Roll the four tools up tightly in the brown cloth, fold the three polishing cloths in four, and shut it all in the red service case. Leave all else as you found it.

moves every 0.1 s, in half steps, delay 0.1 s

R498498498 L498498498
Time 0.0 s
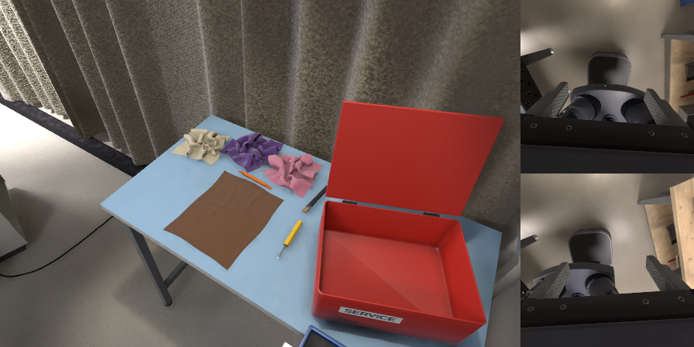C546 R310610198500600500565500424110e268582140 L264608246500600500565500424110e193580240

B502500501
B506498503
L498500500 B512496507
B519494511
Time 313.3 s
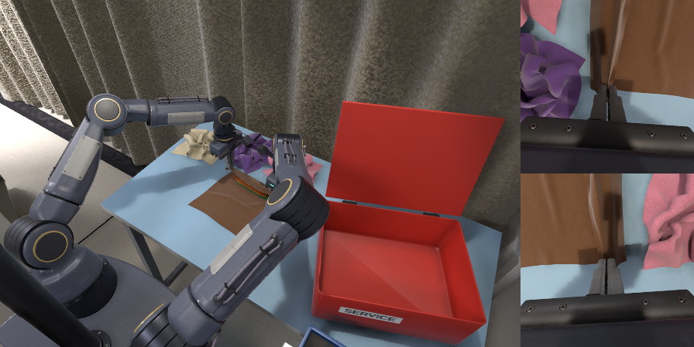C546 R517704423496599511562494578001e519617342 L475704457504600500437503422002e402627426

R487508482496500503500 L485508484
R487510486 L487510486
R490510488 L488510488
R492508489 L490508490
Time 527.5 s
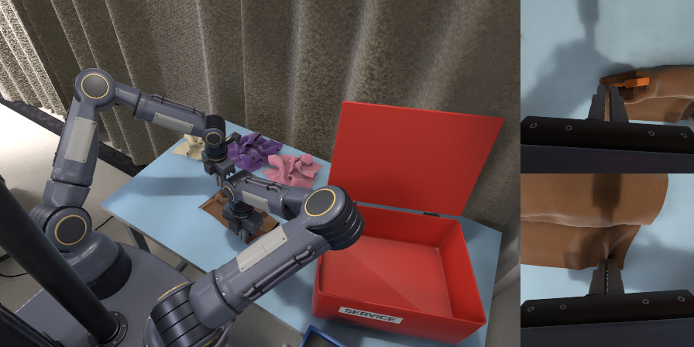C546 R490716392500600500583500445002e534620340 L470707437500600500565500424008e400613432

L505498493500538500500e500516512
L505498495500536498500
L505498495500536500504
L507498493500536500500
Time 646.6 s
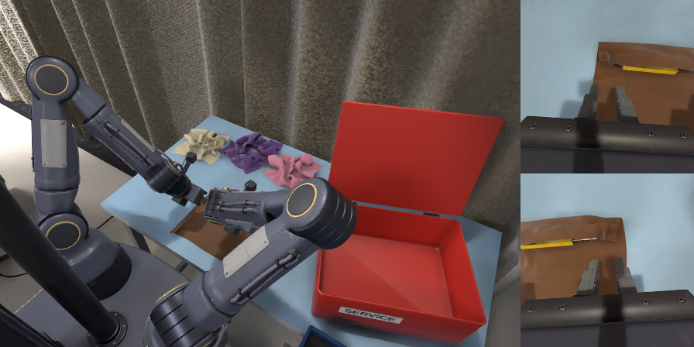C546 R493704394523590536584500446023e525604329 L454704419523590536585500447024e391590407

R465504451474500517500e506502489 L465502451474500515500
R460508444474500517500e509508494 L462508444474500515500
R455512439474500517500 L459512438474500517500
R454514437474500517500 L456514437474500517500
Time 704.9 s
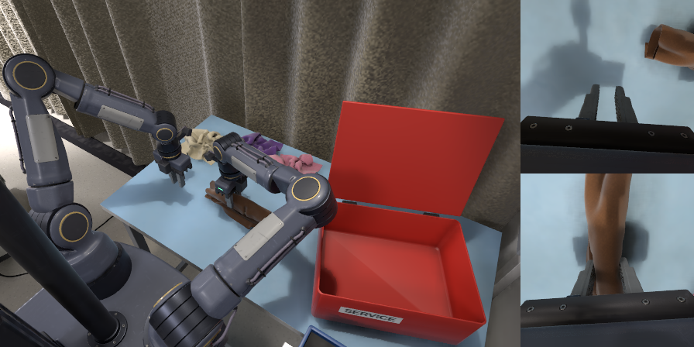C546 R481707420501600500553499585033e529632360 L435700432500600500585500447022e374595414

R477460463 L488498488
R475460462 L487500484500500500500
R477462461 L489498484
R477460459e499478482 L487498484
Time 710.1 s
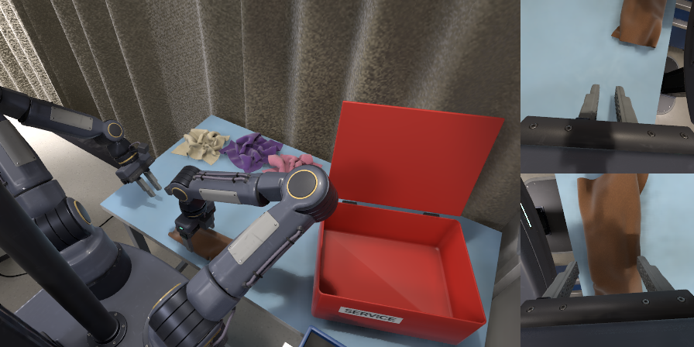C546 R459707386500600500553500585084e526622355 L418704426548584473455497411022e343602408

L498504498503520491500
R502504498 L498502498501512496500
R502502498 L499500496502506498500
hold
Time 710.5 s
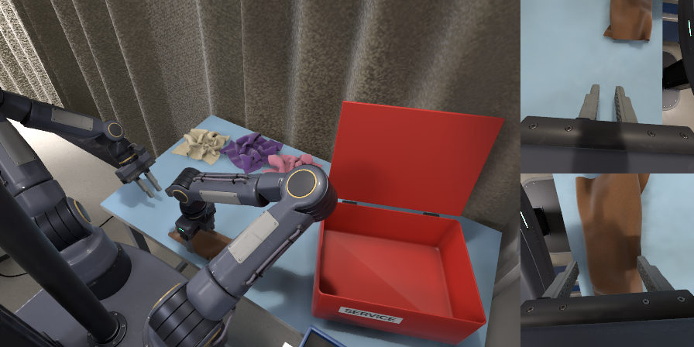C546 R459709386500600500553500585084e527623356 L418705426548582469446500416022e340605410

L502498498500500500500
hold
L500498498
L499498496500500500522
R500500498 L499500494
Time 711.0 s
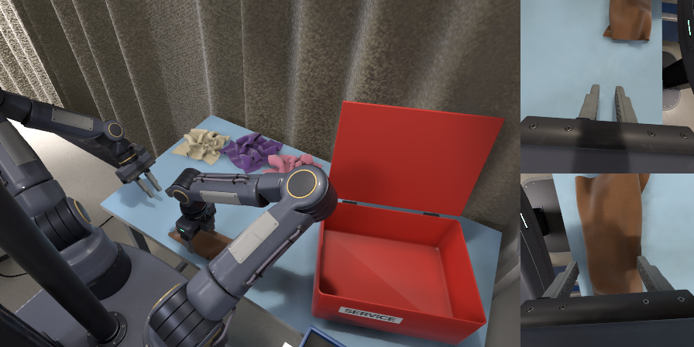C546 R459709386500600500553500585084e527623356 L418705426548582469446500416022e341605410

R500502498 L496500490500500498540
R500504498 L495500485497500494540
R500506498 L493500481495500493540
R502506498 L492502479495500493540
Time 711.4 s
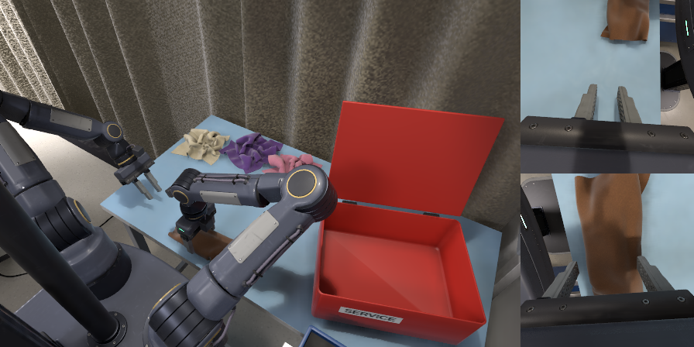C546 R459709386500600500553500585084e526623356 L417705424550580468446500416043e339606410

R502506498 L494502479497500492540
R502506498 L494502479497500492540
R500506498 L492502479497500492529
R500506498 L493500483497500494500
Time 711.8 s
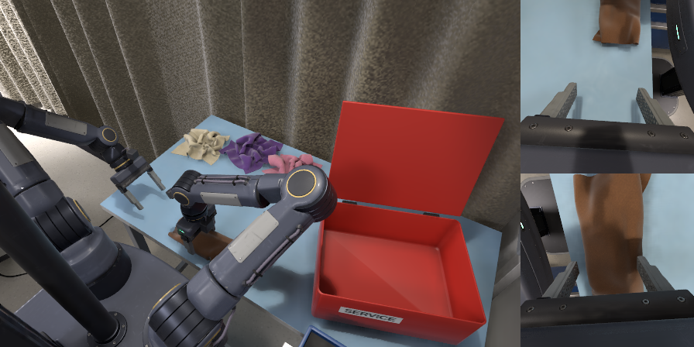C546 R460711386500600500553500585084e527624357 L416706420555576466446500416100e335608408

R500504498 L496500487497500496500
hold
hold
hold
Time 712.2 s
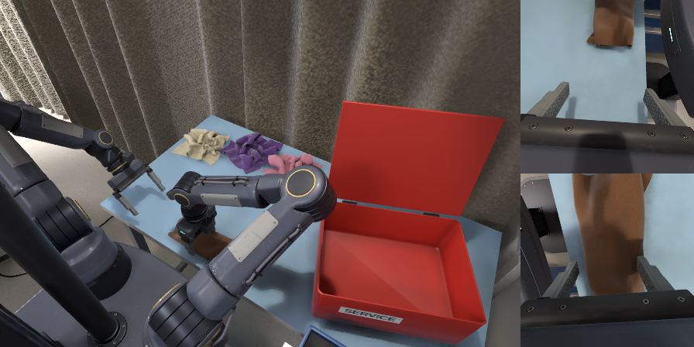C546 R459712386500600500553500585084e526624357 L415706418556575464446500416108e334609408

hold
hold
L502498498
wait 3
R502500498
R502502498
R502506498
R500508498
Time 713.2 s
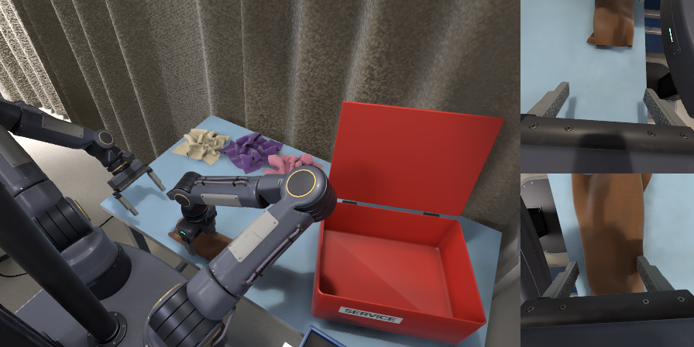C546 R460712386500600500553500585084e527625357 L415706418556575464446500416108e334608408

R500508498
R500506498
R502506498
R502508498
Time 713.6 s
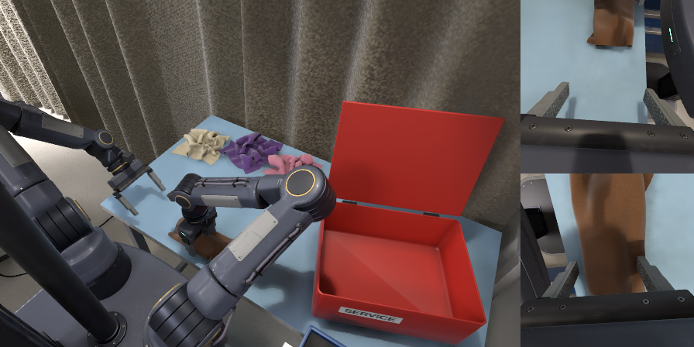C546 R460714386500600500553500585084e526625358 L415706418556575464446500416108e334608408

R500498498
R499498496
hold
hold
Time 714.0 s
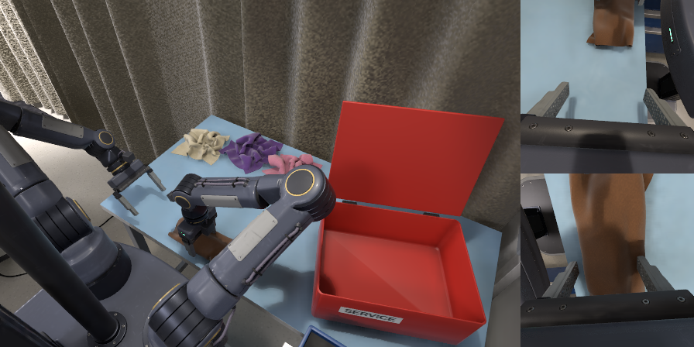C546 R460714386500600500553500585084e526625358 L415706418556575464446500416108e334609408

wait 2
R500500498502500500500
R500502498504500499500
R502504498508500497500
R502504498509500494497
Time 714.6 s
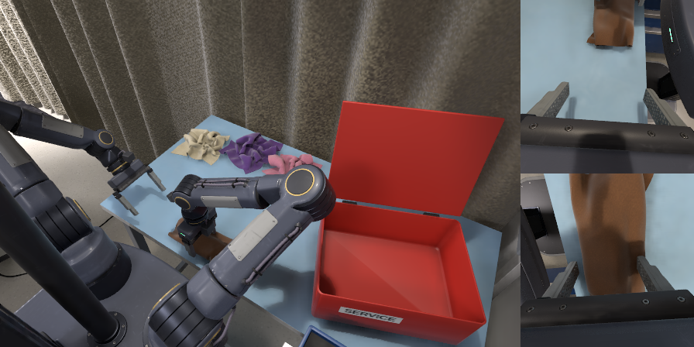C546 R460714386501600502553498585084e526624358 L415706418556575464446500416108e334608408

R500506498509500494500
R502506500507500495500
R502504500504500497497
R504502501502500500500
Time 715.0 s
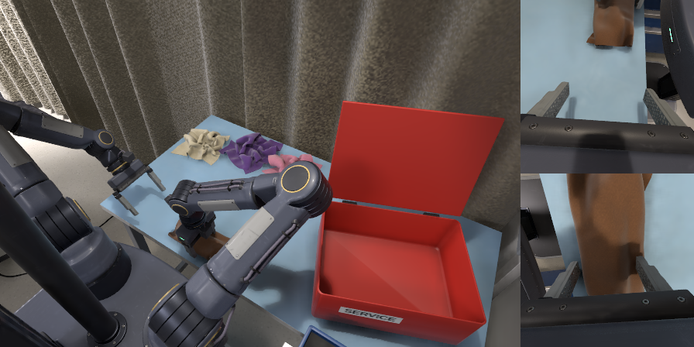C546 R460715386505600508553490584078e524623359 L415706418556575464446500416108e334608408

R504502501502500500497
R505502503
R505502503502500500497
R505502505
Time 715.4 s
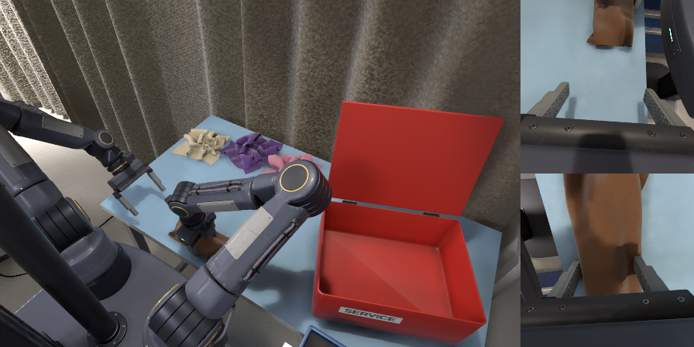C546 R460715387506599510553489584072e524622359 L415706418556575464446500416108e334609408

R505502505502500498497
R505502505
R505502503502500500497
hold
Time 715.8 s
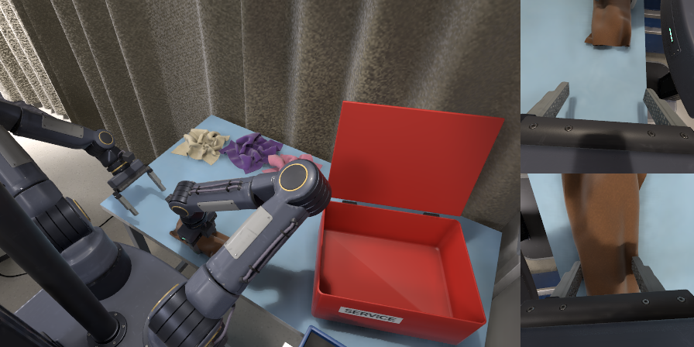C546 R461715388507599511553487584066e524622359 L415706418556575464446500416108e334609408

R502500500500502500497
hold
R500502498500500500497
hold
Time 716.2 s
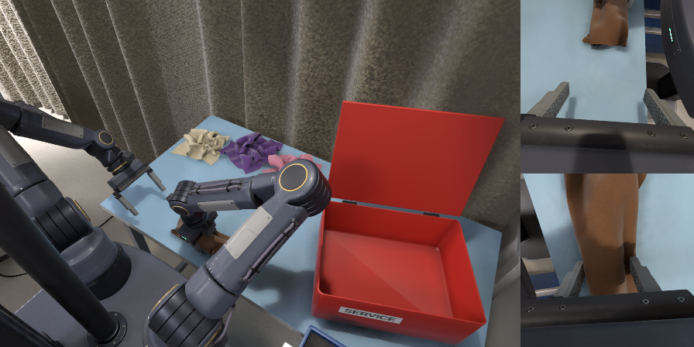C546 R462715389507599512553486584063e524622359 L415706418556575464446500416108e334609408

R501502496500500500497
hold
R500502498498500500497
hold
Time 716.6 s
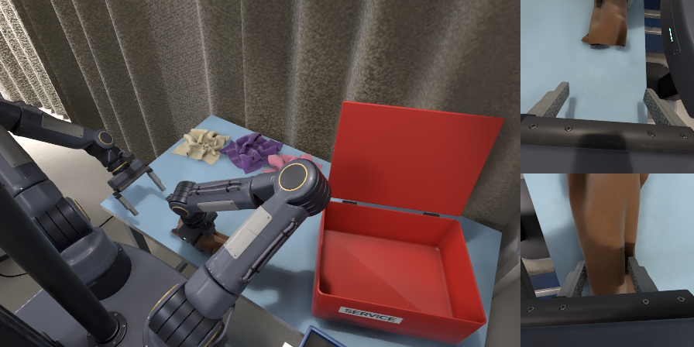C546 R462715389508599513553485584055e523622359 L415706418556575464446500416108e334608408

R502502498500500500497
R502502498
R502502500500500500497
R502502500500500500500
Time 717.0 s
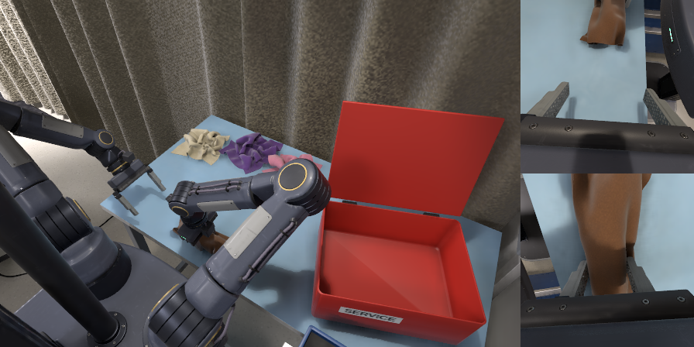C546 R462715389508599513553485584051e523622359 L415706418556575464446500416108e334609408

R504502501500500500497
R504502501502500500500
R504502501
R502502502502500498500
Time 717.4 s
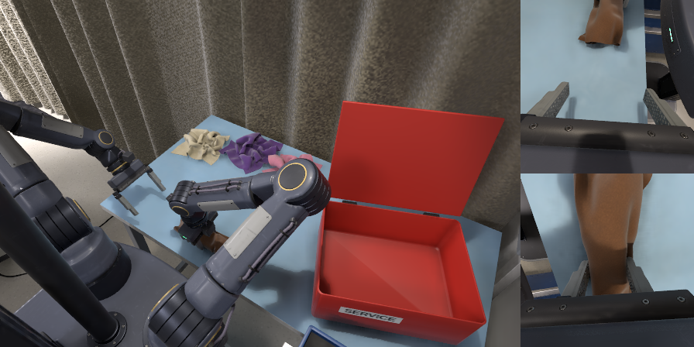C546 R462715390509599514553484583050e523621359 L415706418556575464446500416108e334609408

R502502502502500498500
hold
R502500500502500500500
hold
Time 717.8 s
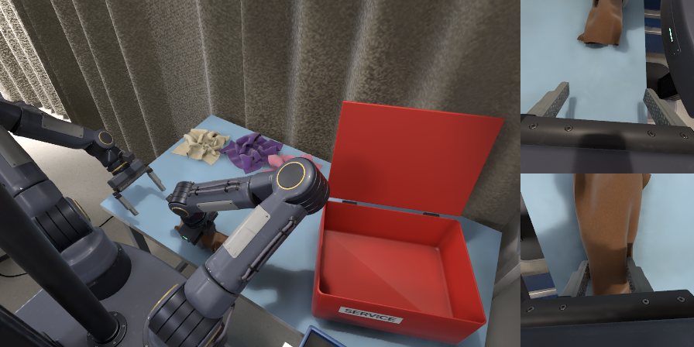C546 R463715390510598515552482583050e523621359 L415706418556575464446500416108e334609408

hold
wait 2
L502498500
R500498498498500502500 L502498502
R500496500 L503500504
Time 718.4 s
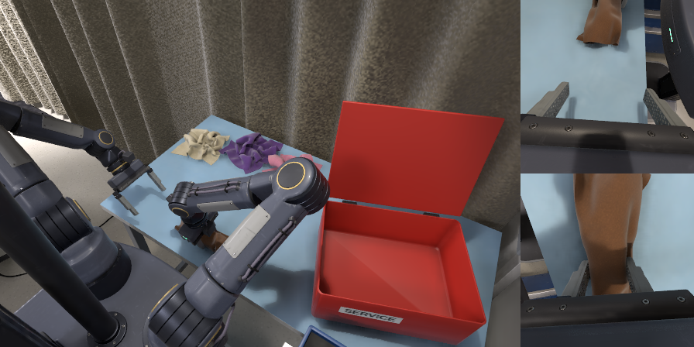C546 R463715390510598515552482583050e523621359 L415706418556575464446500416108e334609408

R500494500 L505500503
R500492500 L505498503
R502486500 L505494503
R502478500e506496489 L503490504
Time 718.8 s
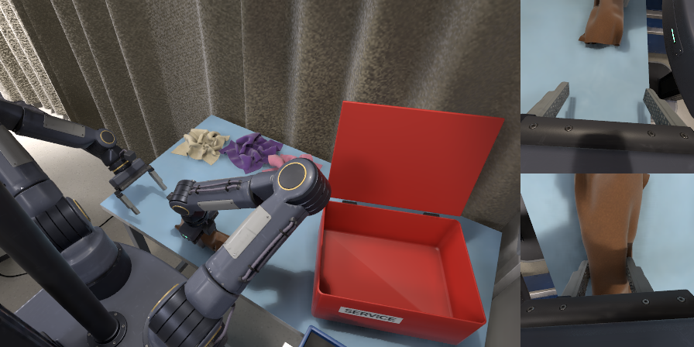C546 R463714391509599515553483583050e523620358 L416706420556575464446500416108e335609409

R502474500 L503488506
R502474502 L503488504
R502474502500500500497 L505488503
R502474502 L505490503
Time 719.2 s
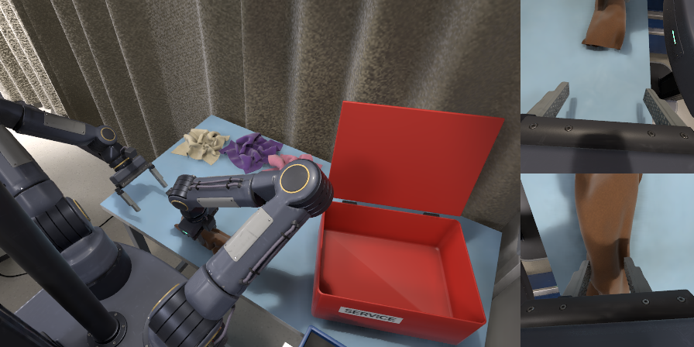C546 R463709391509599515553483583048e524618355 L417704421556575464446500416108e335608408

R502484500
R502494500500500500497
L500498498
R500498498500500500497
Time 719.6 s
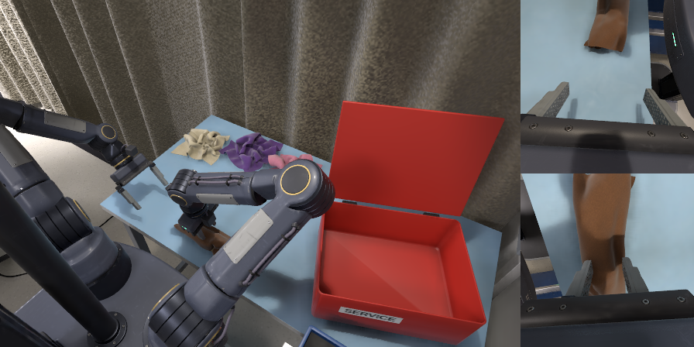C546 R463706392509599515553483583042e524617354 L417703422556575464446500416108e336608408

hold
R500500498500500500497
hold
R502500498500500500497
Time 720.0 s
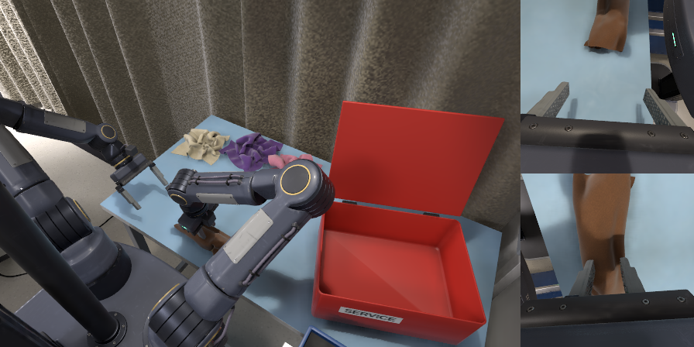C546 R463706392509599514553483583036e524617354 L417703422556575464446500416108e336608408

hold
R500498498500500500497
hold
R500498498500500500515
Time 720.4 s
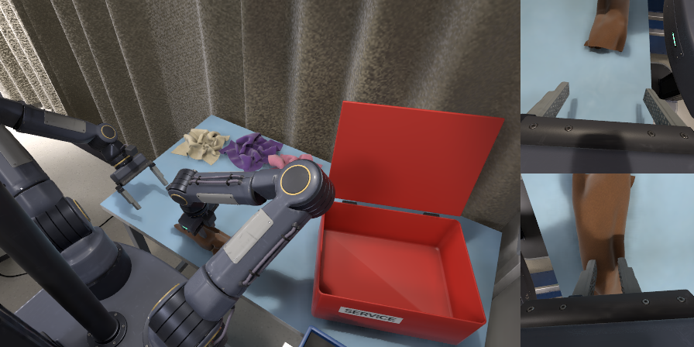C546 R464706392509599514553483583030e524617354 L417703422556575464446500416108e336608408

R501496496
R503494495500500502532
R505488495498500502500
R507484495494500503540
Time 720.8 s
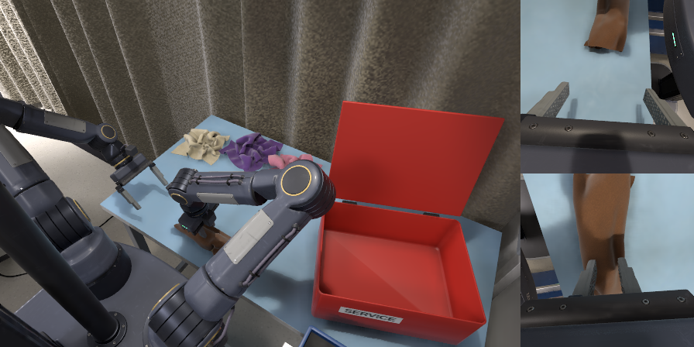C546 R464705391508599514553484583041e524617353 L417703422556575464446500416108e336608408

R512480490493500505530
R520480484495500509524
R530482476496500511500
R540486471498500513509
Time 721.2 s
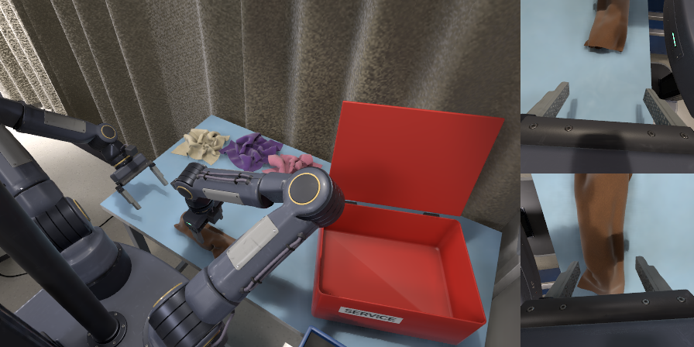C546 R468701389503599510553490584080e529616344 L417703422556575464446500416108e336608408

R547490467498500514500e544508415
R550492463499498516510e542514405
R552494462501498516500e539516398
R550496461503500516509e531518397
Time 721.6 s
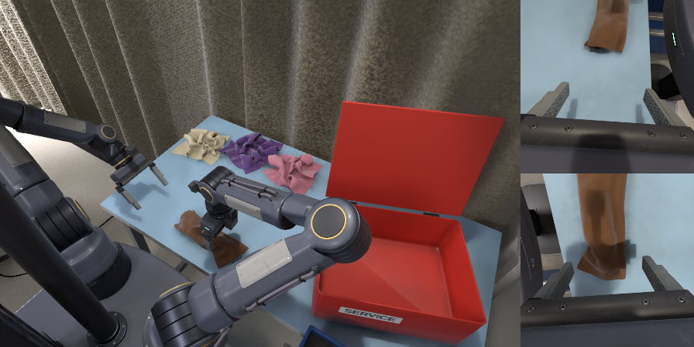C546 R478699382492599509553497585099e537618325 L417703421556575464446500416108e336608408

R550498461505500517500e526526392
R548502461505500517500
R543506466507500517500
R536508471507500515500
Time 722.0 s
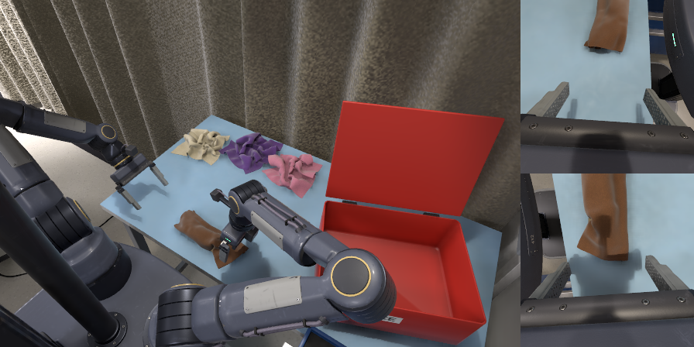C546 R488700375479597513554500584108e541623304 L417703421556575464446500416108e336608408

R527508479506500511500
R516506487505500505500
R507502493
hold
